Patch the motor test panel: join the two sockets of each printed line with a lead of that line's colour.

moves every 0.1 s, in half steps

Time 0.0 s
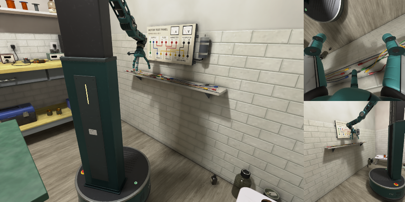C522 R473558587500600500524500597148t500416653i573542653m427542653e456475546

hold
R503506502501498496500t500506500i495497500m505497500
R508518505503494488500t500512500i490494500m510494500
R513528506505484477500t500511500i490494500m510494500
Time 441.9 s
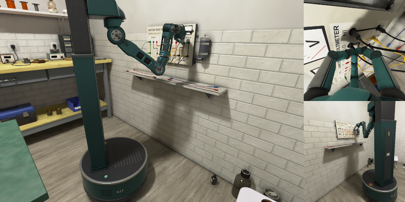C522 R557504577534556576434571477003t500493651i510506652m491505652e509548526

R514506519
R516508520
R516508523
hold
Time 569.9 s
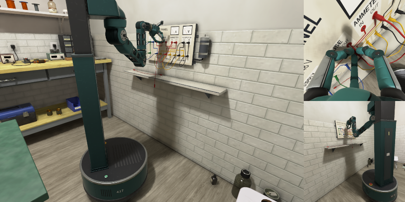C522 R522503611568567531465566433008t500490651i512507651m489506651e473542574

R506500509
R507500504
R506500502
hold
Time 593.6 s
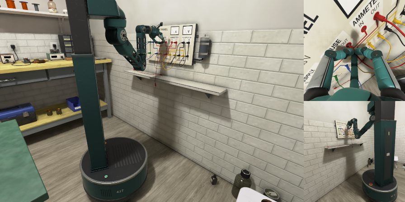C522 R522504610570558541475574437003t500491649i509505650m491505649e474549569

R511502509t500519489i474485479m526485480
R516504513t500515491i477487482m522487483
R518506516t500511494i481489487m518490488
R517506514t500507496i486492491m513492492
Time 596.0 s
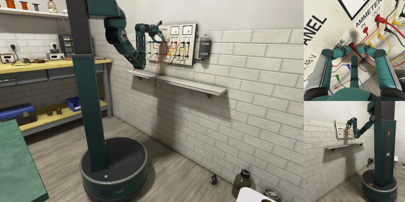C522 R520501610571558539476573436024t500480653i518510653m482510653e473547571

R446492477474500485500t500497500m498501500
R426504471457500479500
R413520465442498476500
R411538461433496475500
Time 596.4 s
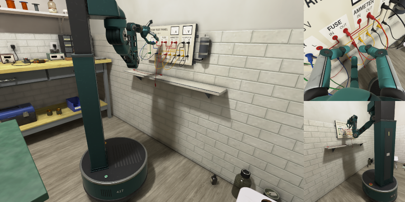C522 R506503604579557524485555418028t500478652i519511653m481511652e459545577

R418554461428496475500
R429566463427492474500
R438574467427488474500
R453580474428484472500
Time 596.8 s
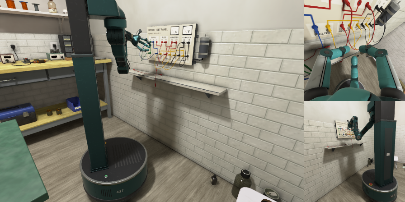C522 R489518595590544500499500400028t500478652i520511653m481511652e440556570

R467584481430478471500
R480588490433470475500
R493590496435464479500
R504594501437460480500
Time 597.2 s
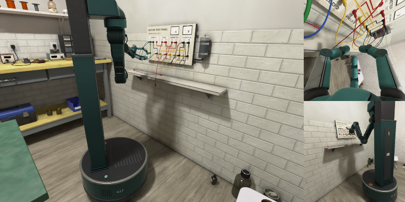C522 R486536593597526505517451414028t500478652i520511653m481511652e437571549

R513596502437458483500
R517600497438456486500
R517602492440452490500
R515600484441450492500
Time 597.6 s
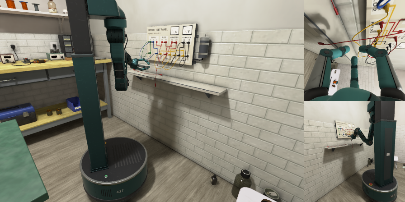C522 R490558592594522527532417454028t500478652i520511653m481511652e442579527

R516596479442448493500
R518592476444446494500
R521586478447444497500
R528574483452446500500
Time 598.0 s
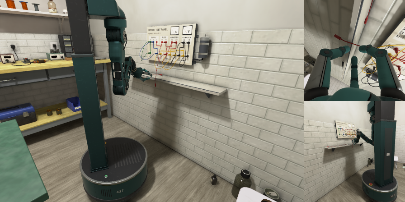C522 R493575589582532548537407498028t500478652i520511653m481511652e443581510

R534562489458448502500
R532546495470458502500
R527530496480468501500
R516514498489482502500
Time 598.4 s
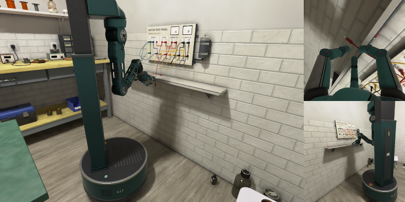C522 R499586587562546563533411533028t500478652i520511653m481511652e443581508

hold
hold
hold
hold
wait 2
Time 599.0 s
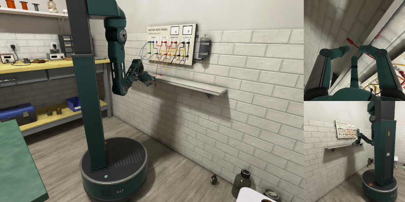C522 R499586587561547563533412534028t500478652i520511653m481511652e443581509

R505510508503500495500t500502499i496498498m503498499
R512522518507500490500t500506498i492496497m507496497
R520532525509500487500t500504500i497498500m502499500
R524536530510500488500t500501500i498499500m502499500
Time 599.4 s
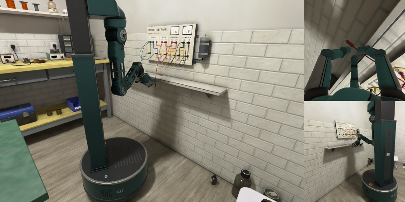C522 R502590591564541565528409530018t500482651i514508651m485508651e442581507

R525530528508500491500t500499502i501501502m498501502
R522518524t500501500i499499500m501499500
R515506514t500505498i494496497m506497497
R504502505t500501500i501500500m500500501
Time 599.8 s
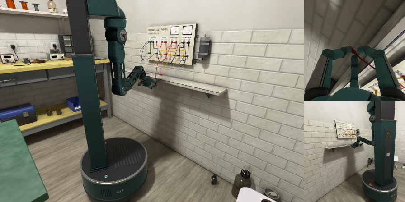C522 R506595596566536566524407526015t500483652i513508651m486508651e443581508

Rt500499501m498501501
Rt500500501i501501502m499501502
Rt500504500i498499501m503498500
Rt500505500i496498500m504498500
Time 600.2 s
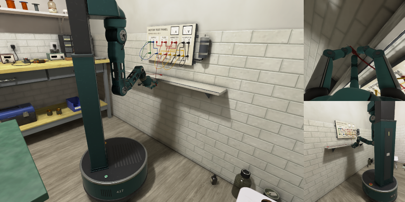C522 R506595596566536566524407527015t500484652i514508653m486508652e443581508

Rt500504500i496497500m504497500
Rt500504500i496497500m504498500
Rt500505500i496497500m504497500
Rt500505500i500500499m500500499
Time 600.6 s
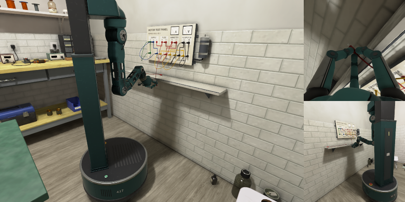C522 R506595596566536566524407527007t500489653i511506653m489506653e443581508

Rt500502499i494497497m505497497
Rt500504497i491495495m509495495
Rt500503497
Rt500505497i492495496
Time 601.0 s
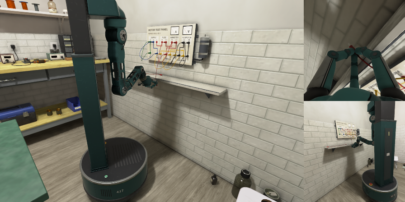C522 R506595596566536566524407527003t500491651i509505652m491505652e443581508

Rt500504498
hold
hold
R496498495
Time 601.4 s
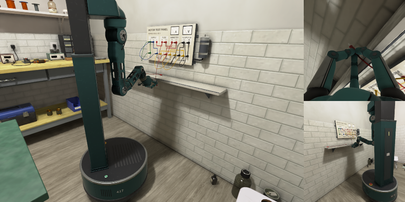C522 R506595596566536566524407527003t500492651i509505653m491505652e443581508

R490494489499496497500
R480488482500486493500
R475482479499474487500
R469474478498458482500
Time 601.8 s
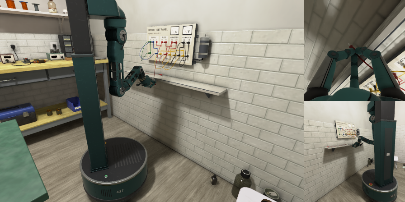C522 R502592592558532575514406530003t500492651i509505653m491505652e440581503

R464466481496444473500
R460458488495436468500
R458452499494430462500
R457454510488428459500
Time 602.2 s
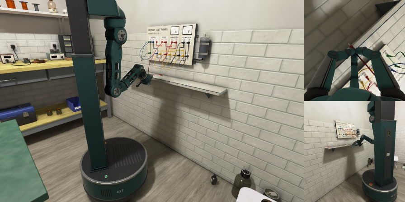C522 R492582591524526594475408532003t500492651i509505653m491505652e434580498

R458460520483430456500
R462470525477432454500
R469478525471436453500
R478486526465442448500
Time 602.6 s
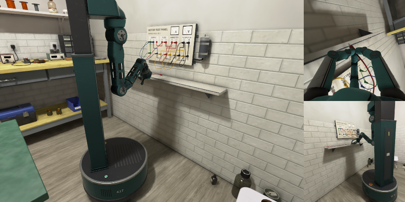C522 R484577595492538592438426525003t500492651i509505653m491505652e442581508

R484490528461450446500
R491488525457458441500
R497482522457464438500
R500468519457472434500
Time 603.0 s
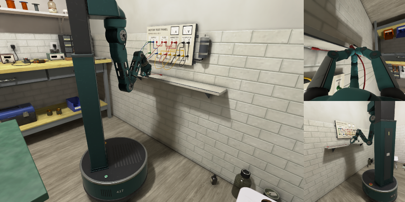C522 R482574600491572569405473515003t500492651i509505653m491505652e451579524

R500454514457478431500
R499432504458484432500
R498414496460492433500
R493396486464500438500
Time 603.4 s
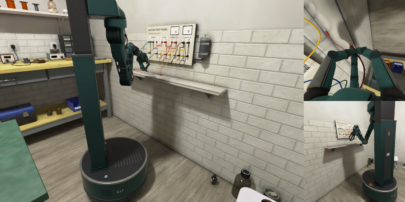C522 R483559600525586545403525506003t500492651i509505653m491505652e449574543

R489384476469504449500
R495378475477506461500
R505378482487506472500
R521382497498500482500
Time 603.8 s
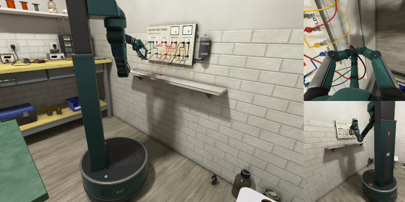C522 R483533596548581533413550504003t500492651i509505653m491505652e440562563

R537386512508492488500
R555390526515486491500
R565392533521482490500
R571392534525476488500
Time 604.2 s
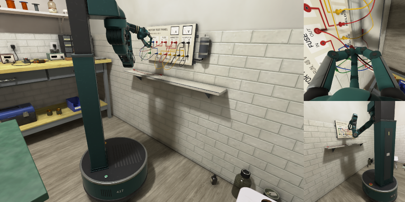C522 R492512601549575545416555501003t500492651i509505653m491505652e449544579

R571394530527472484500
R571396523526468481500
R569400514525464480500
R563414503519458482500
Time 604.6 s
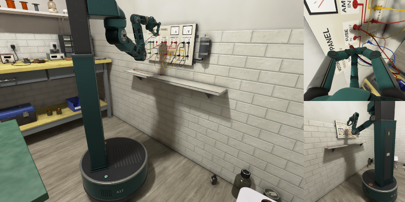C522 R507489607545559567425565493002t500492651i509505653m491505652e474531581

R553436492511456483500
R541472477504456491500
R532508466499458497500
R527548458496466507500
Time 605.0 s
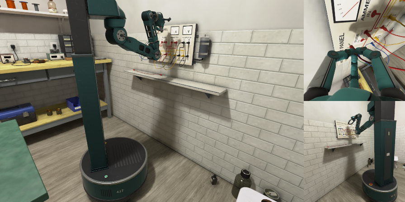C522 R516481604527553580435572474002t500492651i509505653m491505652e501527564

R528574456494476513500
R537582462495496511500
R546576470498514503500
R545560482496524495500
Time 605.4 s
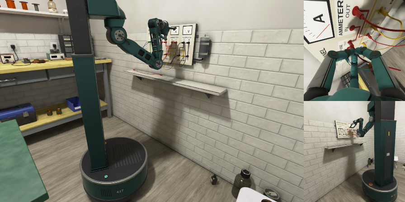C522 R526499595522557579432567470002t500492651i509505653m491505652e505542547

R542544491495526492500
R531528501495518492500
R519518508496510495500
hold
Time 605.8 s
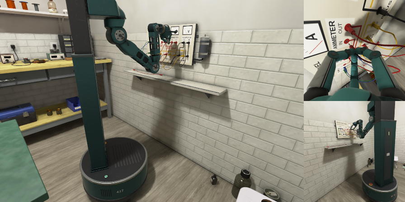C522 R531504595533558574432569476002t500492651i509505653m491505652e499549547

R501502503
hold
R500500500
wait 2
R505498503501502498500
R508496505504502498500
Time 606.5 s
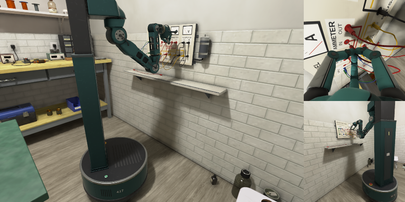C522 R532504595534558574433570476002t500492651i509505653m491505652e498549547

R507498507
R506500506501500498500
R504500505
R504500505
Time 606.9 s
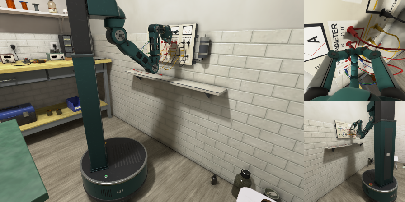C522 R534504597535557575433571478002t500492651i509505653m491505652e498550547

R502500504
hold
hold
R506500506
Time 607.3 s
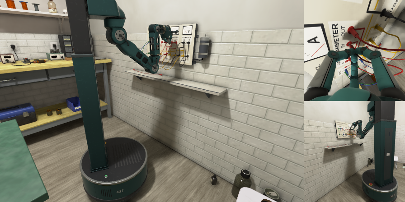C522 R534504597535557575433571478002t500492651i509505653m491505652e498550547

R511500509
R513502513
R513504516
R513504516
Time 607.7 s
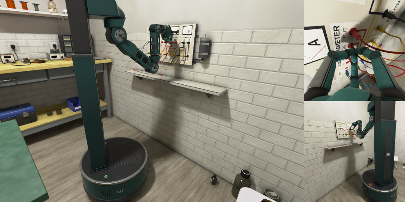C522 R535504598535557575433571477002t500493651i509505652m491505652e498549548

R516506520
R517508521
R519510522
hold
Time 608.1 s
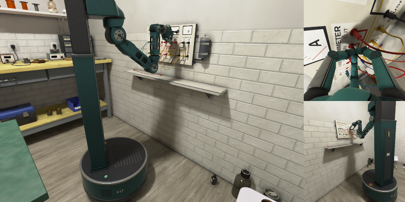C522 R535503599535557575433571477002t500494650i510506652m490506652e497549548

hold
hold
R513506516
hold
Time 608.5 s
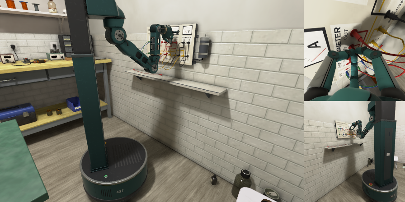C522 R536504600535557575433571477002t500494650i510506652m490506652e497549548

hold
hold
hold
hold
R508502510
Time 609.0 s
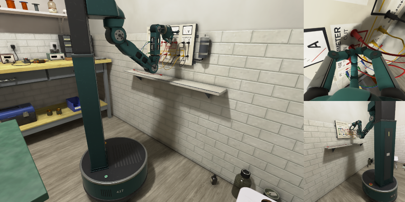C522 R536504600535557575433571477002t500494650i510506652m490506652e497549548

R503500502t500501500i493496497m506496497
R502500501i498499499m502499499
Rt500500499i501500500m499500500
R502498501t500499500i501501500m499501500
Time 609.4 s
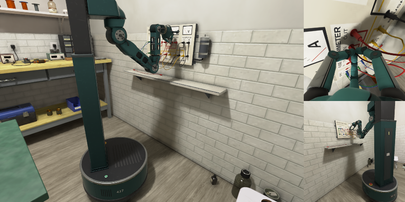C522 R536504599535557575433571477004t500493650i511506653m490506652e498549548

Rt500498500i502501500m498501500
R503498499t500497500i502501500m498501500
R502496497t500493501i505503500m495503500
R498492492t500492501m495503500
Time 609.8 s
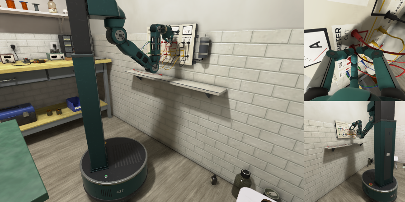C522 R536503599535557575433571478009t500491650i513507653m488507652e498549548

R495490490t500493502m497502500
R492488487502500501500t500496501
R488488490502500504500t500496501i502501500m498501500
R472480496508498513500t500496500m498501500
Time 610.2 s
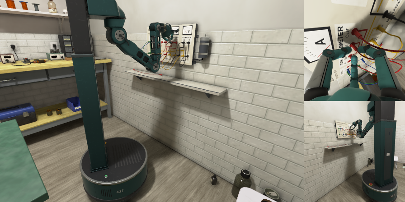C522 R535501597535556575432570478021t500482652i517510653m484509652e500547548

R453470505518494524500m498501500
R434460521528492537500
R421456537535492552500
R415456550541492562500
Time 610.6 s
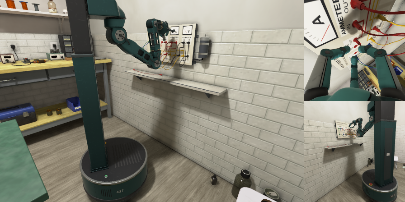C522 R521493601517547586417554487025t500479652i518510653m482510652e501541553

R416460555543492566500
R420470557541492569500
R424478558540492571500
R426486562537494575500
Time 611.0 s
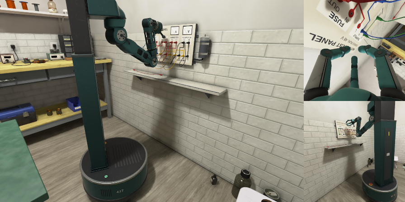C522 R503486614494521597401510492025t500479652i518510653m482510652e494540561

R427494565535496575500
R425502568529498576500
R422508568526500577500
R420512567524502577500
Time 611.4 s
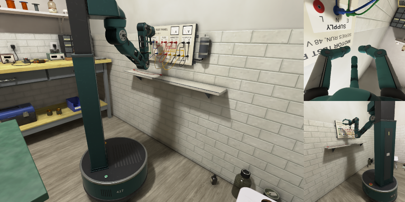C522 R487485628488493599411457486025t500479652i518510653m482510652e478547568

R420518567520506580500
R425528568515508579500
R428538570512512580500
R436550573508518579500
